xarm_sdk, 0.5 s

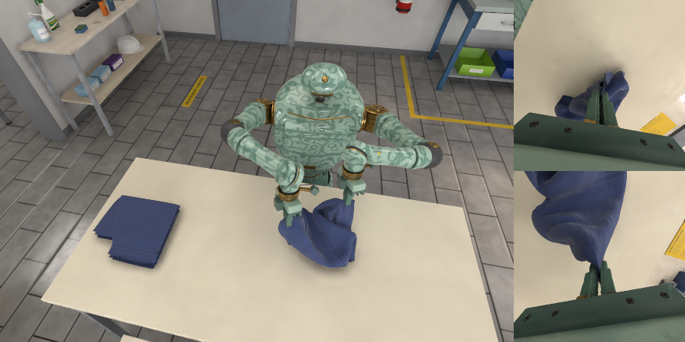R 633 -91 207, 20 4 -98, 87 44 19, 6. L 520 116 207, 18 4 -98, 91 38 18, 4. Base. Camera 1198 -98 1106, -65 -11 -75, -13 99 -3
right.set_servo_cartesian([633.2, -90.6, 207.4, 168.8, 2.9, 116.3])
right.set_gripper_position(49)
left.set_servo_cartesian([520.4, 115.5, 206.7, 169.7, 1.8, 112.2])
left.set_gripper_position(27)
base.move(0.0, 0.0, 0.0)

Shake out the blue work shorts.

right.set_servo_cartesian([618.5, -96.8, 283.1, 160.1, 3.2, 103.0])
right.set_gripper_position(32)
left.set_servo_cartesian([554.6, 156.9, 283.3, 160.8, 2.4, 101.6])
left.set_gripper_position(2)
